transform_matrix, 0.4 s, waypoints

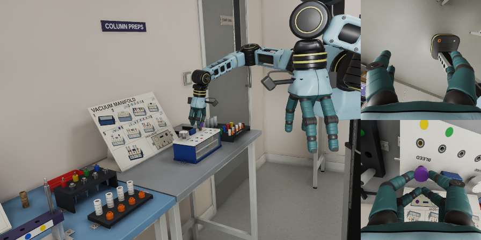R 524 -304 118, 17 -3 -98, 33 94 3, 21, tips 19 -17 131, 19 20 131, -19 7 127, -19 -4 126. L 291 418 266, 0 0 -100, 0 -100 0, 112, tips 19 66 131, 19 -66 131, -19 -66 131, -19 66 131. Base. Camera 510 972 451, 7 -97 -23, -99 -5 -9
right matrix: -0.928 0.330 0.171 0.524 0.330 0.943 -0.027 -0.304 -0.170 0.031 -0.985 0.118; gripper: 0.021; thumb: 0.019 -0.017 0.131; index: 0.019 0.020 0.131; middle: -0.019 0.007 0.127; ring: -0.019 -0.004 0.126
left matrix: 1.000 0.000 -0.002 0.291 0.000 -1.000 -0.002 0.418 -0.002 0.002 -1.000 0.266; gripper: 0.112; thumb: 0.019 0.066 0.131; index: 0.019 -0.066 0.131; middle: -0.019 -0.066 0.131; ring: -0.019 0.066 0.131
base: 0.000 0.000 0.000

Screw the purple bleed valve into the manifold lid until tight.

right matrix: -0.756 0.638 0.149 0.520 0.633 0.770 -0.087 -0.309 -0.170 0.029 -0.985 0.116; gripper: 0.006; thumb: 0.019 -0.002 0.125; index: 0.019 -0.006 0.119; middle: -0.019 -0.005 0.120; ring: -0.019 0.007 0.120
left matrix: 1.000 0.000 -0.002 0.291 0.000 -1.000 -0.002 0.418 -0.002 0.002 -1.000 0.265
